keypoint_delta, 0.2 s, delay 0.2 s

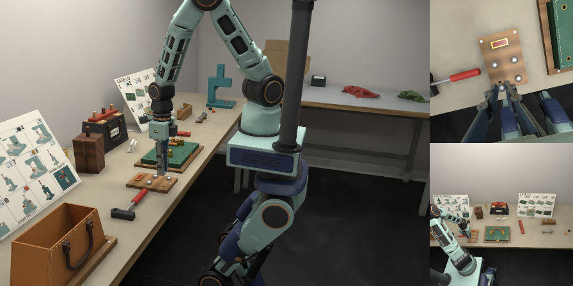R -166 555 1207, 0 100 0, 25 0 97, 18. Base. Camera 638, 1 35 94, 100 -4 0

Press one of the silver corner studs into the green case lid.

R492469593506500519497500484 B500500500
